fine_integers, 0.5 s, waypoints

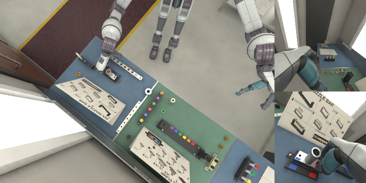R 689 -427 916, 2 -2 -100, 88 -47 3, 5, tips 21 40 153, 24 76 155, 9 55 82. L 743 484 1237, 62 -16 -77, -26 -97 0, 119, tips 21 14 152, 30 -130 154, 6 -130 154. Base. Camera 990 -75 2014, -18 -6 -98, -25 97 -1
68871,-42654,91604,26701,15981,69,508,2130,3984,15327,2396,7554,15471,888,5510,8170,74314,48373,123749,28520,-3818,10302,11900,2126,1362,15155,2990,-12963,15359,580,-13014,15448,0,0,0

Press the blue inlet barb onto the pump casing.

68464,-44432,94300,26922,15954,-80,614,2165,3842,15329,2384,7648,15479,888,5420,9075,74315,48370,123732,28521,-3818,10301,11900,2138,1386,15148,2993,-12955,15362,577,-13005,15449,0,0,0
